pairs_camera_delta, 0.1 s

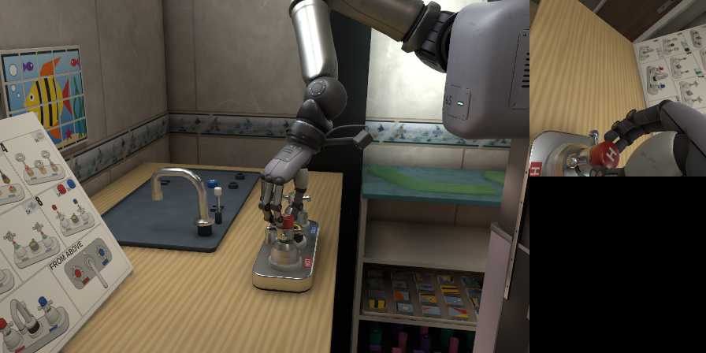R 34 63 781, -1 96 29, -74 19 -64, 24, tips 13 22 105, 20 59 106, 5 57 105, -8 34 56. Base. Camera 396, 1 -96 -29

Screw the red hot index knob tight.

position x=+0 y=+0 z=+1 rotation rx=-0.2 ry=+16.8 rz=+5.1 grip=-10 thumb thumb_x=+0 thumb_y=+7 thumb_z=-2 index index_x=-1 index_y=-6 index_z=-2 middle middle_x=+0 middle_y=-5 middle_z=-2 ring ring_x=+0 ring_y=+0 ring_z=-2 | base forward=+0 left=+0 turn_left=+0.0
